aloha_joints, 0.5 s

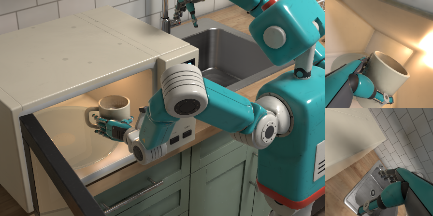R joints 126 0 -73 49 74 -99 46, 416 11 300, 0 0 -100, 100 0 0, 63, tips 10 -8 81, 14 69 82, 3 70 83, -8 70 80, -19 69 68. L joints -5 134 -46 128 116 61 84, 336 301 154, 75 -65 -12, -66 -76 0, 63, tips 3 0 82, 14 -87 70, 2 -78 80, -10 -78 78, -20 -83 55. Torso joints 365. Camera -562 932 847, 65 -56 -52, -65 -76 1
[-0.087, 2.335, -0.797, 2.233, 2.031, 1.059, 1.470, 1.00, 0.003, 0.000, 0.082, 0.014, -0.087, 0.070, 0.002, -0.078, 0.080, -0.010, -0.078, 0.078, -0.020, -0.083, 0.055, 2.199, 0.009, -1.276, 0.847, 1.300, -1.721, 0.801, 1.00, 0.010, -0.008, 0.081, 0.014, 0.069, 0.082, 0.003, 0.070, 0.083, -0.008, 0.070, 0.080, -0.019, 0.069, 0.068, 0.365]

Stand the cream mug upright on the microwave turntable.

[-0.415, 2.266, -0.320, 1.926, 2.503, 0.913, 1.284, 0.90, 0.004, -0.026, 0.081, 0.014, -0.088, 0.069, 0.002, -0.058, 0.082, -0.008, -0.063, 0.083, -0.021, -0.083, 0.055, 2.199, 0.010, -1.276, 0.849, 1.300, -1.722, 0.802, 1.00, 0.010, -0.008, 0.081, 0.014, 0.069, 0.082, 0.003, 0.070, 0.083, -0.008, 0.070, 0.080, -0.019, 0.069, 0.068, 0.365]
